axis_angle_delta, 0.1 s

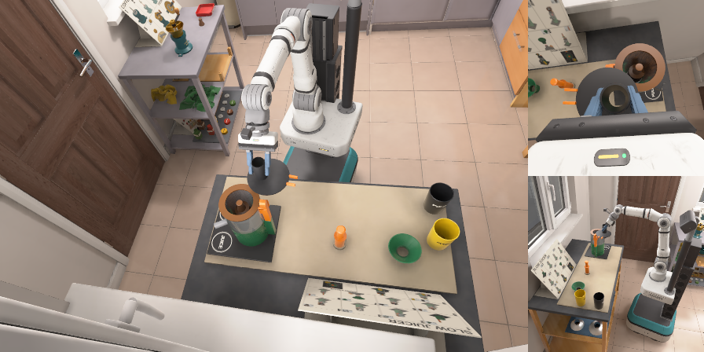R 612 52 331, 53 12 -84, 20 -98 -1, 41. Camera 1062 407 1153, -44 -34 -83, -39 91 -16

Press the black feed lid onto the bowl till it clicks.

position: 4.2 -3.0 0.9; rotation: 0.00 -0.08 1.00 3.0; gripper: 3.2
